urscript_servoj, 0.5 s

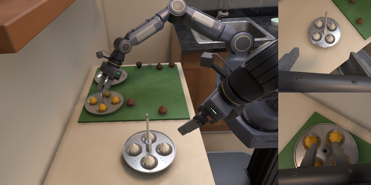R joints 7 61 30 63 -40 34 -14, 720 -49 96, 49 40 -78, 63 -77 0, 34. L joints 20 -8 -12 102 17 66 -82, 382 370 283, 44 -36 -82, -64 -77 0, 110. Torso joints 534. Base. Camera 496 783 659, 5 -81 -58, -100 -2 -6
servoj([0.1180, 1.0667, 0.5254, 1.0980, -0.6896, 0.5915, -0.2526]) # right
rq_move(175) # right
servoj([0.3561, -0.1334, -0.2140, 1.7742, 0.2940, 1.1535, -1.4263]) # left
rq_move(0) # left
set_torso([0.534])
set_base([0.000, 0.000, 0.0000])

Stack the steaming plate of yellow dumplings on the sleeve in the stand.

servoj([0.1275, 1.1218, 0.4941, 1.1084, -0.7035, 0.5210, -0.2508]) # right
set_base([0.000, 0.000, 0.0001])
